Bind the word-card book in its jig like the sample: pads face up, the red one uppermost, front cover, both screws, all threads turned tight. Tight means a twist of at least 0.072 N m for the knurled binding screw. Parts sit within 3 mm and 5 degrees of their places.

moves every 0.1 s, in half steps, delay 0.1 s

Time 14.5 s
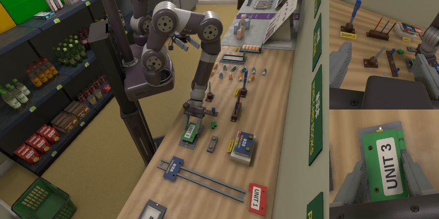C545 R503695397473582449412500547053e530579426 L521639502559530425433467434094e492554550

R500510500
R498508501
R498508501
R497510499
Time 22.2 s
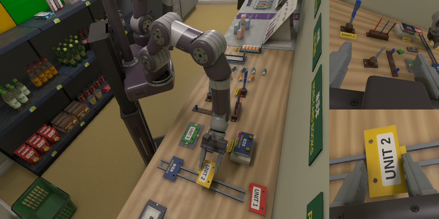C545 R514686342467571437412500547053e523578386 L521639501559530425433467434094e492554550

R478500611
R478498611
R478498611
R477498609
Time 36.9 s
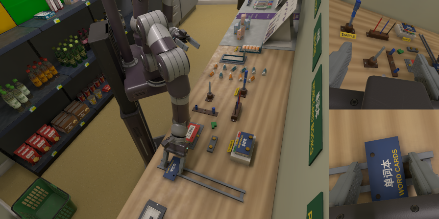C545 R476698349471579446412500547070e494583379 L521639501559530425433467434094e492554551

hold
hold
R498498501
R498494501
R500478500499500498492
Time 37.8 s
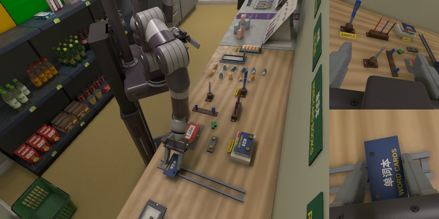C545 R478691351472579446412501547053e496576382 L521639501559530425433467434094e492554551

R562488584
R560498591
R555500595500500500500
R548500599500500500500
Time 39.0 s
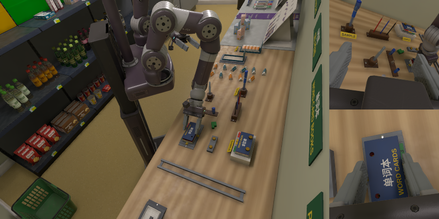C545 R502692394471579446412500547053e529578426 L521639502559530425433467434094e492554551

hold
hold
R499502503500498500500
R499504503
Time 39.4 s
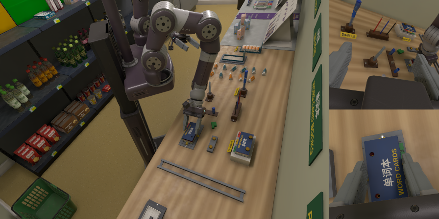C545 R502692394471579446412500547053e529578426 L521639502559530425433467434094e492554551

R499506503
R500506500
R500506500
R500506500
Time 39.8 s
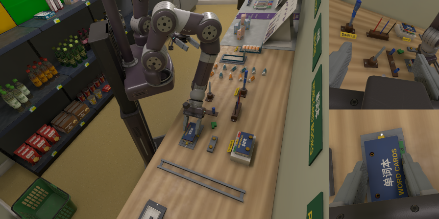C545 R502694395471579446412500547053e529580426 L521639502559530425433467434094e492554551

hold
R497500499
hold
hold
R498500501500500500517
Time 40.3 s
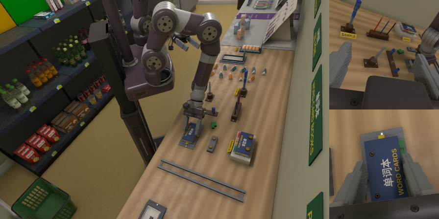C545 R502694395471579446412500547053e529580426 L521639502559530425433467434094e492554551

hold
hold
hold
R499494498
R499480498
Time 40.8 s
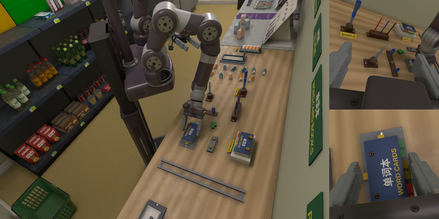C545 R502694395471579446412500547070e529580426 L521639502559530425433467434094e492554551

R502462495502500499500
R513448484507500495500
R525446469514500492500
R538464454524500489500
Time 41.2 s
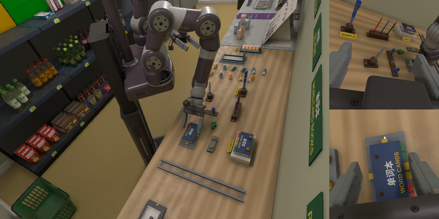C545 R504688393473581448411500546070e527572424 L521639502559530425433467434094e492554551

R547484444527500486500
R549494443527500486500
R543494450523500487500
R531494465515500490500
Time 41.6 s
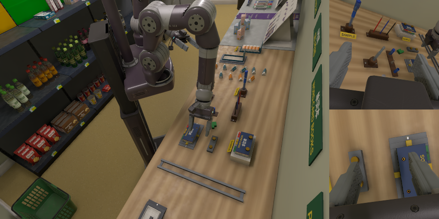C545 R513683383480591464411499546070e520561406 L521639502559530425433467434094e492554551

R519496478510500492500
R509498490
hold
hold
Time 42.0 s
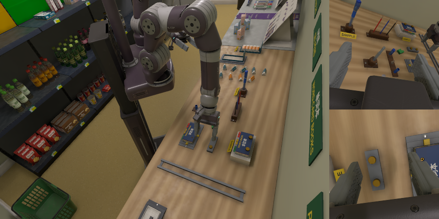C545 R517682377485595472411500546070e518559399 L521639502559530425433467434094e492554551

hold
B497506500
B492518500
B487531499
B484536499
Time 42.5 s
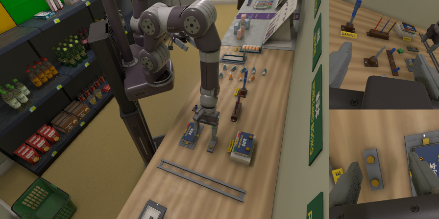C545 R516683378485595472411500546070e516559402 L520639503559530425433467434094e490554553

B486532500
B492519500
hold
hold
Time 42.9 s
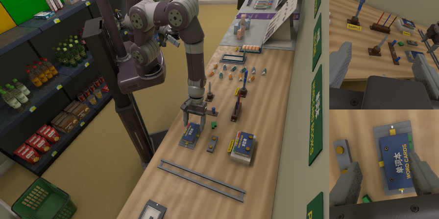C545 R506681392486595471411501546070e508559413 L509639517559529425432467434094e482554564

hold
hold
hold
hold
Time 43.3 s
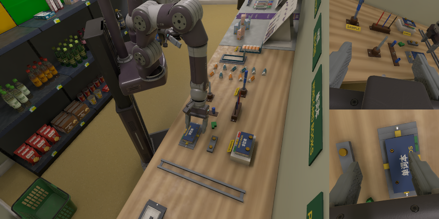C545 R508683389485595472412500547070e508559412 L512639514559530425433467434094e483554564

hold
hold
R511504483504500505474
R519508471510502509500
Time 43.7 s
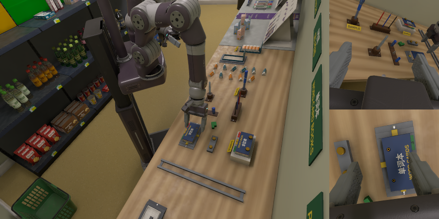C545 R507682390485595471411500547070e508559413 L511639515559530425433467434094e483554564

R530516461520502507500
R541520455527500503500
R542518454527498492500
R541516461523494483500
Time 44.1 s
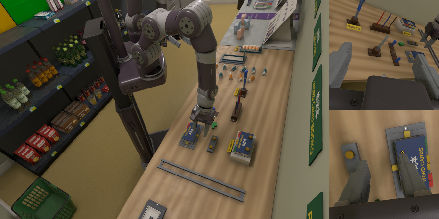C545 R513685383480597484412490547044e516561400 L511639515559530425433467434094e483554564

R538512464519494478500
R535510468517494477500
R528514472509494479500
R517520483504496483500
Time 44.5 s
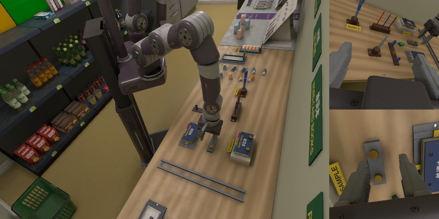C545 R521689375493600499410494542044e513564389 L511639515559530425433467434094e483554564

R508514493
R502504499
hold
hold
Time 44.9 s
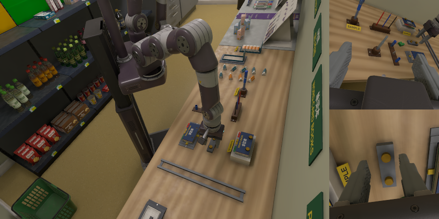C545 R524692373500600501409500541044e512567386 L511639515559530425433467434094e483554564

hold
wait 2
R497496503
hold
hold
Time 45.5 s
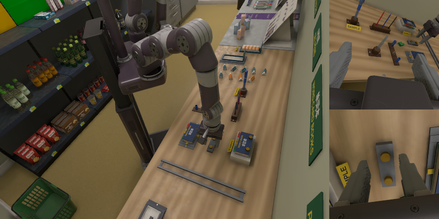C545 R523692373500600501409500541044e512567386 L511639515559530425433467434094e483554564

hold
R496512500499500498486
R495526498
R496530500
R496524501
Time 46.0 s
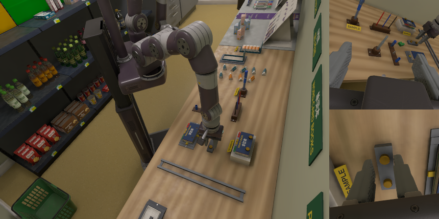C545 R523695372501600501409500540030e512571385 L511639515559530425433467434094e483554564

R496514501500500500500
R498504501
hold
R497498503500500500480
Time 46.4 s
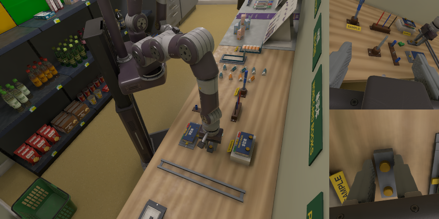C545 R523698372501600501409500541030e513573384 L511639515559530425433467434094e483554564

hold
hold
hold
R498494501
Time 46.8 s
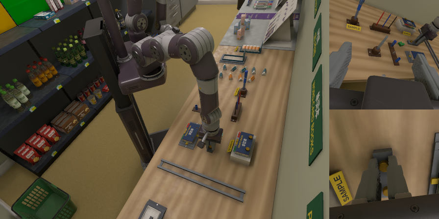C545 R523698373500600501409500541015e513573384 L511639515559530425433467434094e483554564

R498476501500500500494
R497458503500498500500
R488452509500488500500
R477458517500478500500
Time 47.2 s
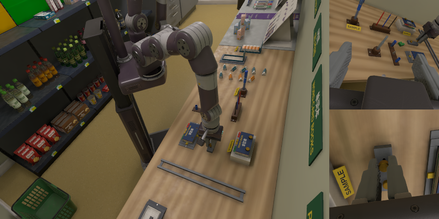C545 R522693373501600501408500539015e512569385 L511639515559530425433467434094e483554564

R466474524500470500500
R461490528500464500500
R459498528500462500500
R457500529502462499500
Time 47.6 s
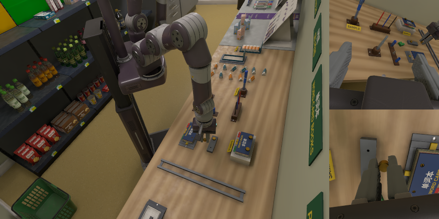C545 R516689378500600500401500517015e509563387 L511639515559530425433467434094e483554564

R458498531501462497500
R458498531501462497500
R462498529502464499500
R464500524500468500500
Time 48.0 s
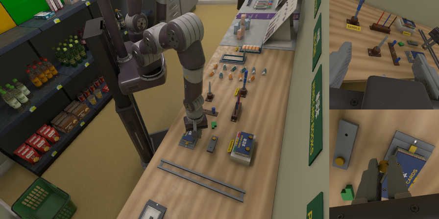C545 R507689383501600501401501489015e506562386 L511639515559530425433467434094e483554564

R473506519500476500500
R482510513500484500500
Re434514591
Re434508596
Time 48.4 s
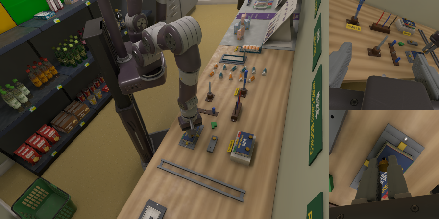C545 R503690387500600501404501474015e504563384 L511639515559530425433467434094e483554564

Re434506598
Re434506596
Re434506596
Re434506596
Re434506596
R500498500e434506596
Re434506596
Re434506596
Re434506596
Re434506596
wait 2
R500502500
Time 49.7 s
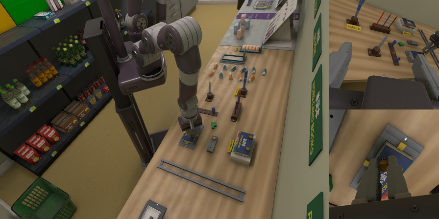C545 R503690387500600501403501474015e504563384 L511639515559530425433467434094e483554564

R501506502
R499508503
R498508501
R498506501
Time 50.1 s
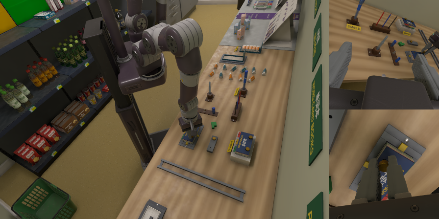C545 R503692387500600501403501474015e505565384 L511639515559530425433467434094e483554564

R498506501
R498506501
R498506501
R499504503
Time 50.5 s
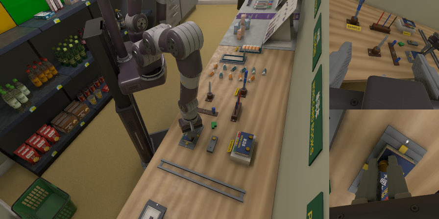C545 R503693387501600501403501474015e505566383 L511639515559530425433467434094e483554564

hold
hold
hold
R498494501
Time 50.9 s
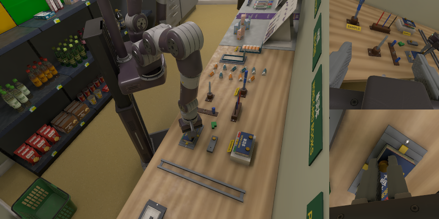C545 R503694387501600501403501474015e505567383 L511639515559530425433467434094e483554564

R499484503
R498478505
R498478505
R498486505
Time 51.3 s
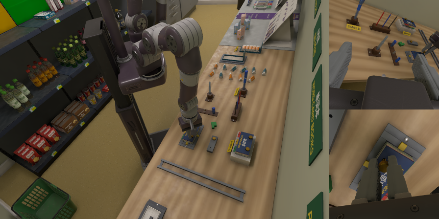C545 R503691387500600501403501474015e505564384 L511639515559530425433467434094e483554564

hold
hold
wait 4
R499500503
hold
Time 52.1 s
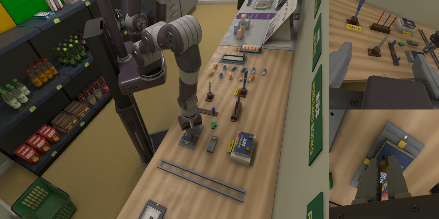C545 R503690387500600501403501474015e504563385 L511639515559530425433467434094e483554564

hold
hold
R499502496
R498506494
R499510496
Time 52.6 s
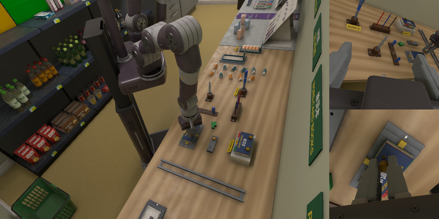C545 R503690387500600501403501474015e504563384 L511639515559530425433467434094e483554564

R498510501
R498508501
R500506500
R500506500
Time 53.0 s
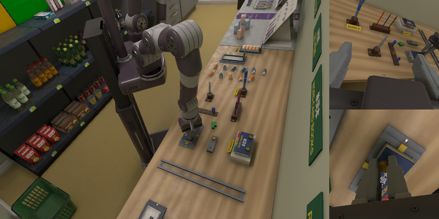C545 R503693387500600501403501474015e505566383 L511639515559530425433467434094e483554564

R499506503
hold
hold
R497500503500548500500
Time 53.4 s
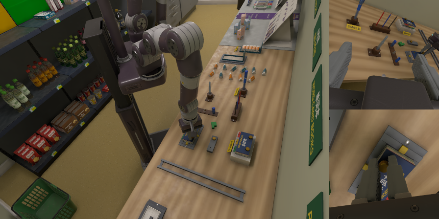C545 R503694387501600501403501474015e505567383 L511639515559530425433467434094e483554564

R497500503501598502500
R497500503501622502500
R499500503501626502500
R499500503501626502500
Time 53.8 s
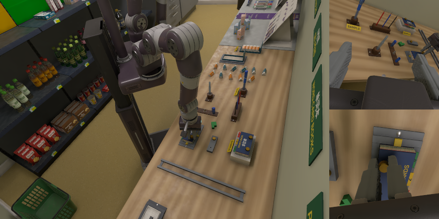C545 R503694387501600501404501528015e505567383 L511639515559530425433467434094e483554564

R499500503501626502500
R498500501501626502500
R498500501501626502500
R499500503501626502500
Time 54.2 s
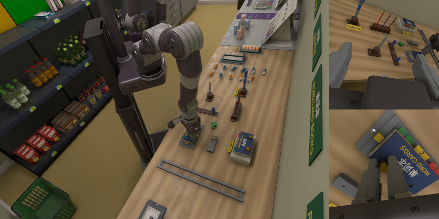C545 R503694387501600501463500593015e505567383 L511639515559530425433467434094e483554564

R499500503501626502500
R499500503501624502500
R498498501501624502500
R498498501501624502500
